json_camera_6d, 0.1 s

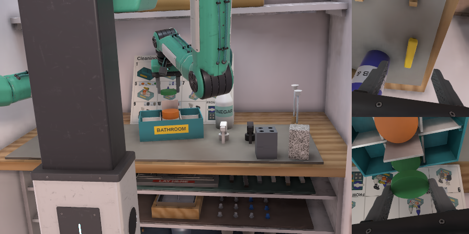R -28 -103 1516, 3 76 65, -100 6 -3, 58. L -368 36 1353, -37 86 36, -26 28 -93, 72. Base. Camera 1287, -5 -96 -28
{"right": {"position": [-0.028, -0.103, 1.516], "rotation": [0.059, 0.652, -0.756, -0.998, 0.060, -0.026], "gripper": 0.058}, "left": {"position": [-0.368, 0.036, 1.353], "rotation": [0.894, 0.431, -0.120, -0.258, 0.277, -0.926], "gripper": 0.072}, "base": [0.000, 0.000, 0.000]}

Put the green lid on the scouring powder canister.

{"right": {"position": [-0.025, -0.102, 1.516], "rotation": [0.059, 0.652, -0.756, -0.998, 0.059, -0.027], "gripper": 0.049}, "left": {"position": [-0.368, 0.036, 1.353], "rotation": [0.894, 0.432, -0.120, -0.258, 0.277, -0.926], "gripper": 0.072}, "base": [0.000, 0.000, 0.000]}
